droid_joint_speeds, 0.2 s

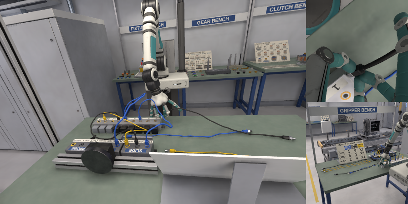R joints 3 17 133 27 33 -23, 439 41 57, 2 24 -97, 100 -6 0, 11, tips 0 -16 133, 92 -30 144, 8 9 131, -4 12 133, -90 -29 145. Torso joints 659. Base. Camera 1152 87 473, -90 -14 -41, -10 99 -11

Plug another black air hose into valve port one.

[0.01, -0.03, 0.01, -0.02, 0.02, 0.01, 1.00, 0.000, 0.000, 0.000, 0.000, 0.000, 0.000, 0.000, 0.000, 0.000, 0.000, 0.000, 0.000, 0.000, 0.000, 0.000, 0.000, 0.000, 0.000, 0.00]
